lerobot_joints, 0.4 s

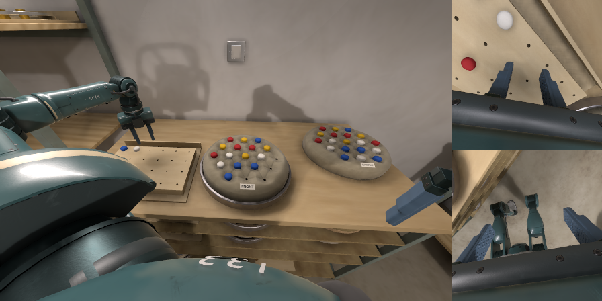R joints 118 44 -87 122 -60 98 -99, 323 -141 272, 0 0 -100, 0 -100 0, 110. L joints 70 100 -73 88 -87 88 -124, 308 617 113, -1 0 -100, 92 -39 0, 42. Torso joints 360. Base. Head 36 40. Camera 98 51 478, 62 45 -64, 59 -80 0
{"right_j1.pos": 118.4, "right_j2.pos": 44.1, "right_j3.pos": -87.0, "right_j4.pos": 122.1, "right_j5.pos": -60.4, "right_j6.pos": 97.8, "right_j7.pos": -99.4, "right_grip.pos": 100, "left_j1.pos": 70.5, "left_j2.pos": 100.0, "left_j3.pos": -73.2, "left_j4.pos": 87.9, "left_j5.pos": -86.6, "left_j6.pos": 88.0, "left_j7.pos": -124.4, "left_grip.pos": 39, "t1.pos": 360.3, "forward.pos": 0.0, "left.pos": 0.0, "turn_left.pos": 0.0, "pan.pos": 36.5, "tilt.pos": 40.1}

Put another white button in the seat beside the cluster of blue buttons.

{"right_j1.pos": 118.4, "right_j2.pos": 44.2, "right_j3.pos": -87.0, "right_j4.pos": 122.1, "right_j5.pos": -60.4, "right_j6.pos": 97.8, "right_j7.pos": -99.4, "right_grip.pos": 100, "left_j1.pos": 66.7, "left_j2.pos": 99.3, "left_j3.pos": -77.2, "left_j4.pos": 74.1, "left_j5.pos": -84.0, "left_j6.pos": 81.6, "left_j7.pos": -138.1, "left_grip.pos": 39, "t1.pos": 360.4, "forward.pos": 0.0, "left.pos": 0.0, "turn_left.pos": 0.0, "pan.pos": 36.4, "tilt.pos": 40.1}
